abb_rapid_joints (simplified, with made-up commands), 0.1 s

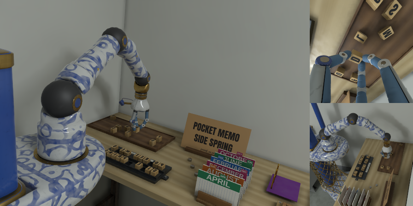R joints -11 57 -5 74 5 49 5, 628 87 68, 1 0 -100, 100 1 1, 21, tips 0 -34 147, 10 5 148, -8 6 147. Torso joints 590. Base. Camera -483 -601 611, 84 46 -30, 51 -86 10
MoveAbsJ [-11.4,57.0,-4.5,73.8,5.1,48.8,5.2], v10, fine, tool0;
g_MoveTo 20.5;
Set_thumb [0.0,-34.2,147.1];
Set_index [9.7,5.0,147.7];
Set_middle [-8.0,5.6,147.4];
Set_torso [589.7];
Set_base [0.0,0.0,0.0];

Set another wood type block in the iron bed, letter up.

MoveAbsJ [-7.5,50.2,-3.4,85.0,5.9,45.3,1.1], v500, fine, tool0;
g_MoveTo 5.6;
Set_thumb [0.0,-24.1,144.6];
Set_index [9.8,-0.6,146.3];
Set_middle [-7.8,0.4,146.1];
Set_base [0.1,0.0,0.0];
